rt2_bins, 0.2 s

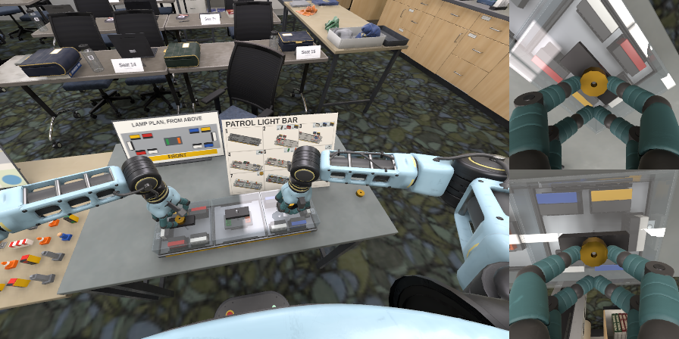R 385 -172 965, 0 0 -100, -2 -100 0, 23, tips 18 -19 131, 19 20 131, -19 6 126, -19 -6 126. L 409 203 966, 0 -1 -100, -75 66 0, 22, tips 19 19 131, 19 -19 131, -19 -6 127, -19 6 127. Base. Camera 127 -10 1531, 60 -9 -79, -15 -99 0

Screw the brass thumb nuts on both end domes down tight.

0 128 128 129 128 128 122 236 128 128 128 128 128 128 128 128 128 128 128 128 128 128 128 129 128 123 238 128 128 128 128 128 128 128 128 128 128 128 128 128 128 128
